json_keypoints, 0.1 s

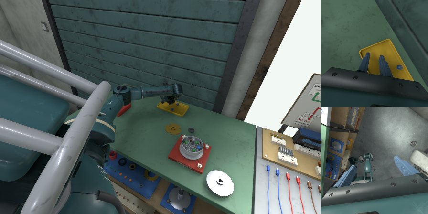R 384 -317 322, 0 0 -100, 0 -100 0, 110. L 412 697 55, -15 63 -76, 97 24 0, 27. Base. Camera 202 -155 633, 17 80 -58, 98 -18 4
{"right": {"points": [384.1, -317.4, 441.6, 384.2, -252.5, 321.5, 384.0, -382.5, 321.6]}, "left": {"points": [430.8, 621.6, 147.1, 435.2, 702.5, 55.5, 389.8, 691.2, 55.4]}, "base": [0.0, 0.0, 0.000]}

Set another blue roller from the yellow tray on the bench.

{"left": {"points": [426.5, 612.7, 147.1, 443.5, 691.9, 55.5, 396.9, 687.9, 55.4]}, "base": [-0.2, -0.1, 0.000]}
